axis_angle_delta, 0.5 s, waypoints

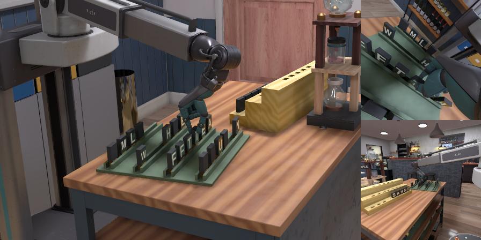R 647 -275 70, 11 0 -99, -99 -7 -11, 0, tips 15 38 122, 16 61 122, 7 33 76, -8 28 67, -16 30 59. Camera 1322 -1745 664, -42 85 -33, 90 42 -5

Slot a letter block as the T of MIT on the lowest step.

position: 0.1 2.2 8.0; rotation: 0.00 -0.02 1.00 8.6; thumb: 0.1 1.4 -0.5; index: 0.2 -1.4 -0.4; middle: 0.0 -0.1 -0.5; ring: 0.0 0.0 -0.5; little: 0.0 0.1 -0.1
